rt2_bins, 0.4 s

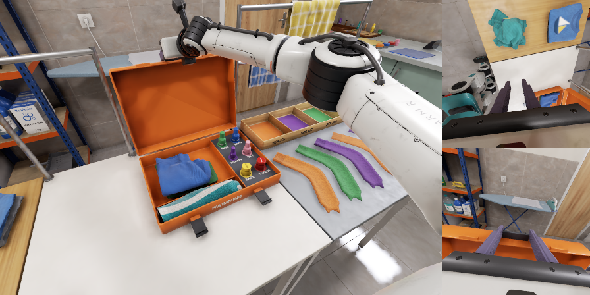R 865 -185 1163, 93 5 -37, 5 -100 0, 70. L 353 355 1111, 14 -26 -96, 99 2 14, 31. Base. Head -24 40. Camera 148 -35 1361, 70 -31 -64, -41 -91 0

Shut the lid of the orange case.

0 128 128 128 128 128 128 126 128 128 128 128 128 128 193 128 128 128 128 128
